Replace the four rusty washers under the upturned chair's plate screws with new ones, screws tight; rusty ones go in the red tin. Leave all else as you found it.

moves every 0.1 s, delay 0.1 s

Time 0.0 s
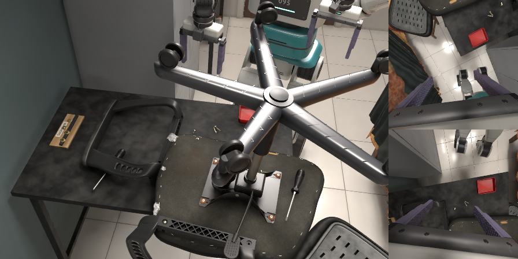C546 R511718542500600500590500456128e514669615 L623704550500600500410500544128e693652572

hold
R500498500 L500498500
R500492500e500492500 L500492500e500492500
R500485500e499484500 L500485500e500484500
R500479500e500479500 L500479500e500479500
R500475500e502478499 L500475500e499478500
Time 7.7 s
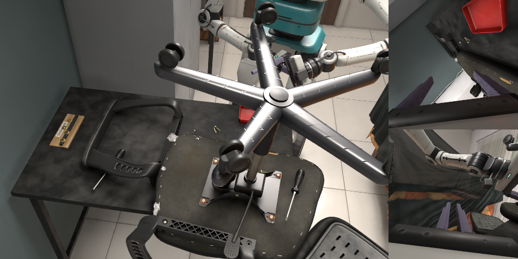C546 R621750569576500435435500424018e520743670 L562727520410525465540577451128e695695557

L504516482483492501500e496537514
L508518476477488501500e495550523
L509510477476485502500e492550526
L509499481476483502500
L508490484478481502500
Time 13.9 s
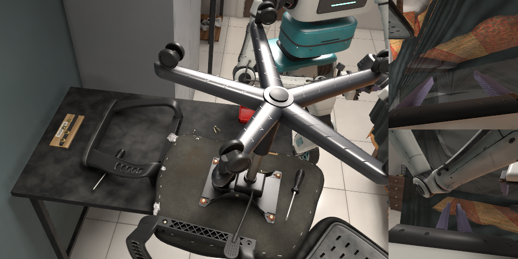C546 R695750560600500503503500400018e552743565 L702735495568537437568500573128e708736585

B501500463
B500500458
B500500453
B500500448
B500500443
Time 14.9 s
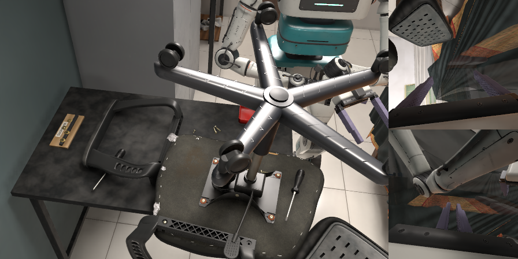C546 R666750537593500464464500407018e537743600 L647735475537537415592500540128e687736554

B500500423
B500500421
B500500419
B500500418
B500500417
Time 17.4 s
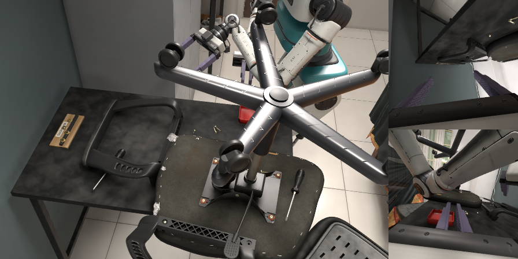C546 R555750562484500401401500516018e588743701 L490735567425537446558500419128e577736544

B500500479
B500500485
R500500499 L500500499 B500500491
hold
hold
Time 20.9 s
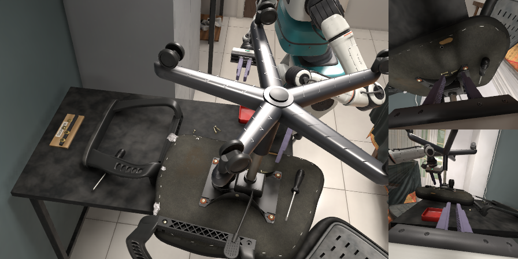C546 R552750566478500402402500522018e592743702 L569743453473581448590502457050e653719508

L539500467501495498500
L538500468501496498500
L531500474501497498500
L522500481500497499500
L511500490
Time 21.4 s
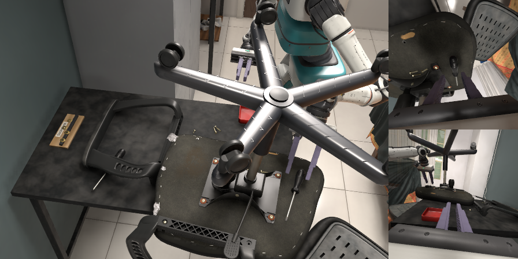C546 R552750566478500402402500522018e592743702 L587743438479583448593500463050e659717511

hold
hold
hold
L497506497504500498486
L494513492508501497500
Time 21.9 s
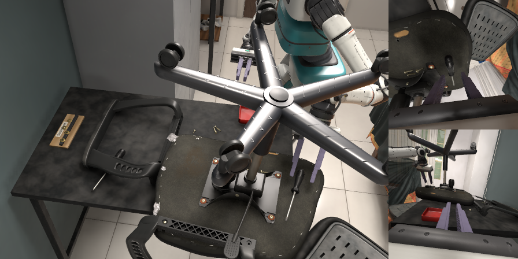C546 R552750566478500402402500522018e592743702 L588743438480583448593500463050e660717512

L492518489510502496500
L492520489511501495500
L494518492509501496500
L496515495505501498500
L498509497502500499500
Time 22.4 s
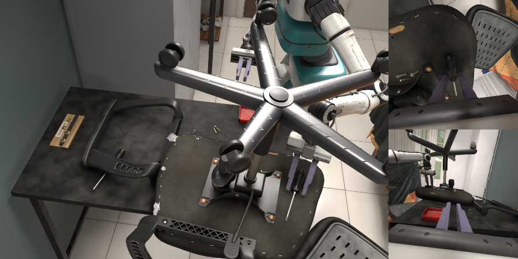C546 R552750566478500402402500522018e592743702 L585753432485592465592500461036e651712501

hold
hold
L499506498500500500464
hold
hold
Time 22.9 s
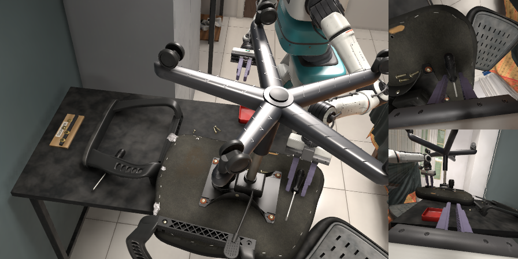C546 R552750566478500402402500522018e592743702 L585753432486593466592500461036e650711500

hold
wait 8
L500505499
L500504499
L500501499
L500497499
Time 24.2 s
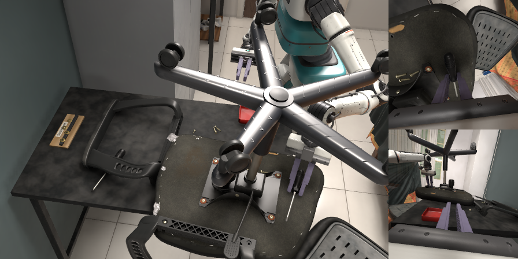C546 R552750566478500402402500522018e592743702 L584753432486593466592500461024e650711500

L500492502500499501500e499503501
L501488514502497506500
L502488527504495511500
L500487535506494514500
L498487537508493516500
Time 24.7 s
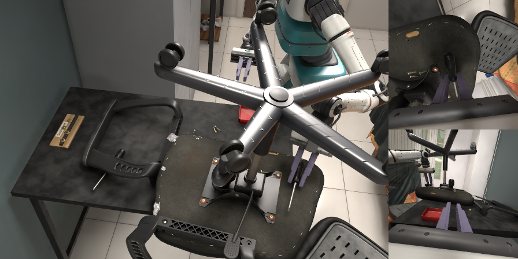C546 R552750566478500402402500522018e592743703 L585748442474592469593515468024e654717507

L495487536509493517500
L492487534510493517500
L489487531511493516500
L488487529512493515500
L486487526512493515500e500508513
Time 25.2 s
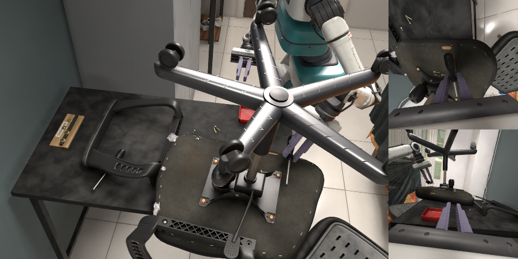C546 R552750566478500402402500522018e592743702 L580740460450584480587548487024e654728519

L485486524513493514500e502505510
L485486521514493514500
L484486519515493513500
L484486517515493512500
L484486514515493511500
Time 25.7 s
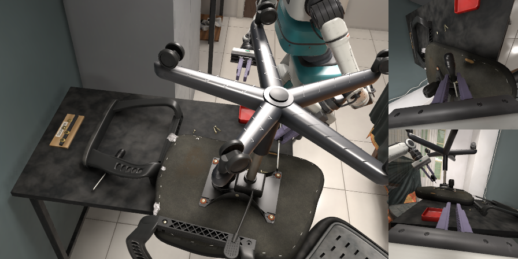C546 R552750566478500402402500522018e592743702 L571733471432572492571569514024e651732523

L484486512516493510500
L484486511516493509500
L484485509516492509500
L484486507517492508500
L485487505517492507500
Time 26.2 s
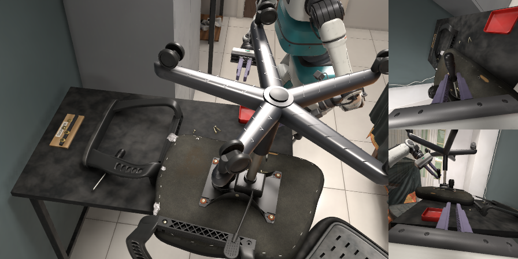C546 R552750566478500402402500522018e592743702 L562725477420560502554571545024e644735523

L485487503517491507500
L485488502517490506500
L484489501517491505500
L483490499517491505500
L483491496517490505500
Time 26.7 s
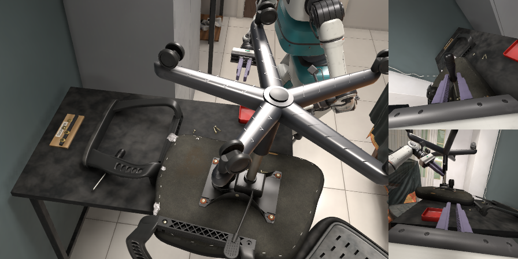C546 R552750566478500402402500522018e592743702 L553718478413549505536556575024e638737522

L483493494517489504500
L482495493516489503500
L481497491516489503500e483504500
L480499489516488503500
L478502487516487503500
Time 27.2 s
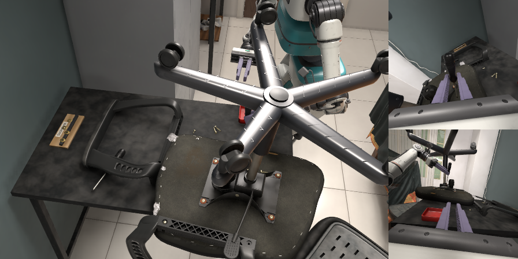C546 R552750566478500402402500522018e592743702 L544716474410543501517533593024e631739521

L476505485516487502500
L474508482515487502500
L473510480514487502500
L476510483511489501500
L482509487508491500500
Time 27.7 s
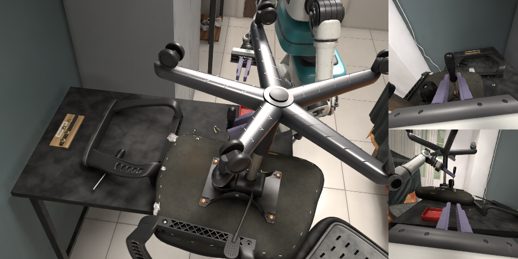C546 R552750566478500402402500522018e592743702 L529721463409540490491504600024e620740521

L491505493
hold
L500500500500500500500
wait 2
L497499500500500498500
L493499499499500497500
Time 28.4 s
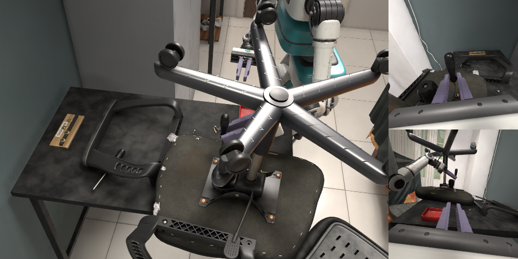C546 R552750566478500402402500522018e592743702 L527722461410541488487500599024e618740520

L492501499499500498500
L494502500
L495502500
L495503499
L496503499
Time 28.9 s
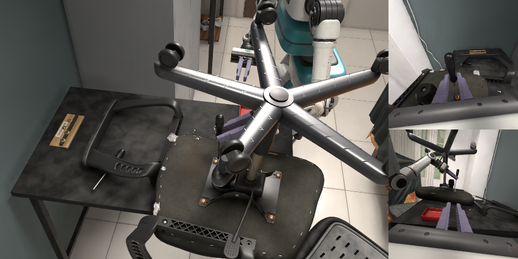C546 R552750566478500402402500522018e592743702 L523723461411543487487501599024e617739519

L496502500
L498503500
L501504500
hold
hold
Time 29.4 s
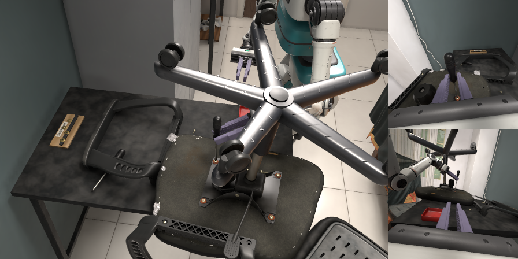C546 R552750566478500402402500522018e592743702 L522724461410543487487501599024e616740520

hold
L500505500500500498500
L500510500
L500512499501496497500
L500512499501489497500
L500513499501484497500
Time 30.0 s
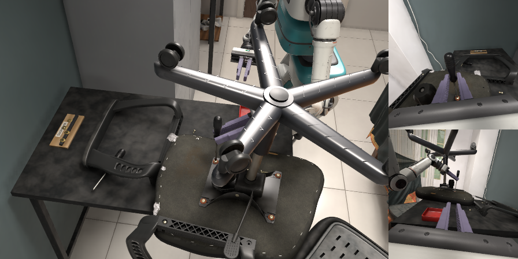C546 R552750566478500402402500522018e592743702 L522724461411543483482502598024e616741523

L500513499502483497500
L500512498503483497500
L500512498502483497500
L500511498502483497500
L501511498502483498500
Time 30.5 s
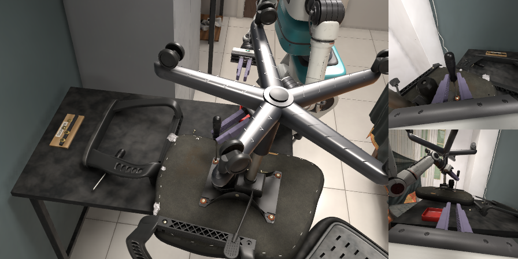C546 R552750566478500402402500522018e592743702 L522725461419543459456502590024e613745532

L500511498502483498500
L500511499502483498500
L501511499503484498500
L501511499503484498500
L501512499503483498500
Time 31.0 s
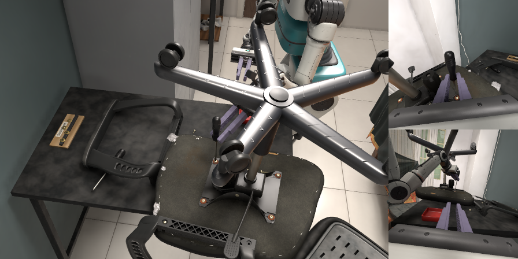C546 R552750566478500402402500522018e592743702 L522725460437543435428502570021e601747546

L501512499503482498500
L501512499503482498500
L501513499503482499500
L501513499504482499500
L501513499504481499500
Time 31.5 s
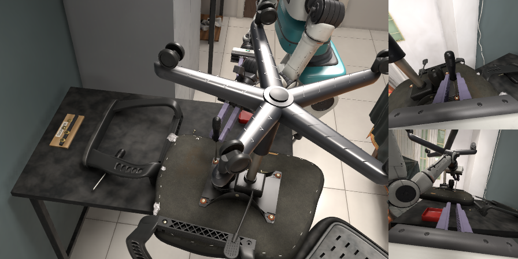C546 R552750566478500402402500522018e592743702 L522725460457542420412502548021e591745555

L501513499504481499500
L501513500504482499500
L501513500504482499500
L500513501504483499500
L500513501505484500500
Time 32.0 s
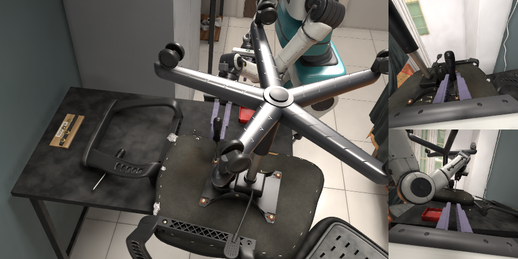C546 R552750566478500402402500522018e592743702 L523725459489541410401502513021e576738562

L500514501505484500500
L500513501504488500500
hold
L499513500505499501500
hold
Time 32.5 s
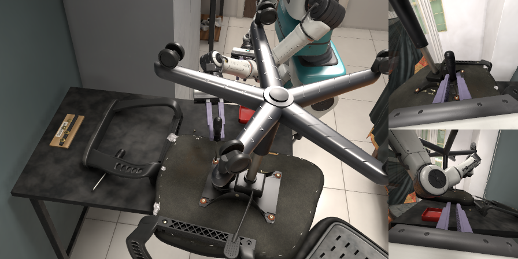C546 R552750566478500402402500522018e592743702 L524725459507541409400501493021e570734561

hold
L499502501504500500500
L499489501
L499475500
L500467500
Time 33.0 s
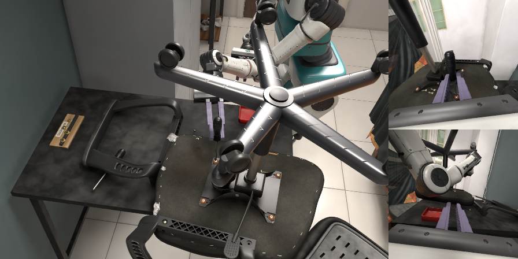C546 R552750566478500402402500522018e592743702 L523722459507545411400501493021e566731560

L501479500
hold
hold
hold
B500500498
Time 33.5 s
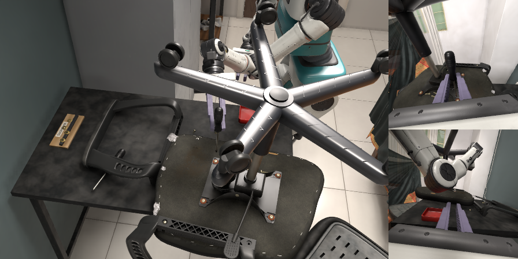C546 R552750566478500402402500522018e592743702 L524715460507545411400501493021e564729560

B500500493
B500500491
B501500494
B509500499
B524500501
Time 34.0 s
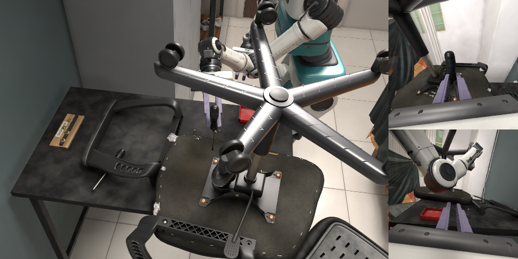C546 R551750568476500403403500524018e592743703 L520714462505545411400501495021e561729561

B539500500
B549500500
B554500500
B555500500
B551500500
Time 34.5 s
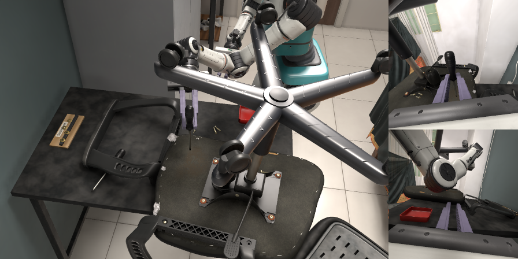C546 R530750567476500403403500524018e572743702 L499715461505545411400501495021e541729560

B542500501
L501499500 B529500501
B514500500
hold
hold
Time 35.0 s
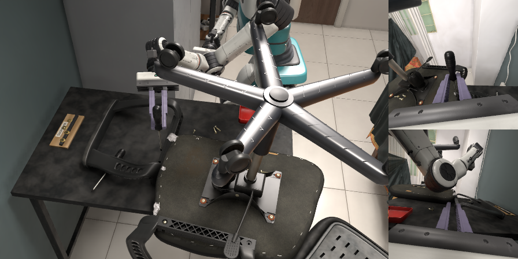C546 R509750566477500403403500523018e552743702 L479715460506545411400502494021e521729560

hold
hold
hold
hold
L510502490500501500500
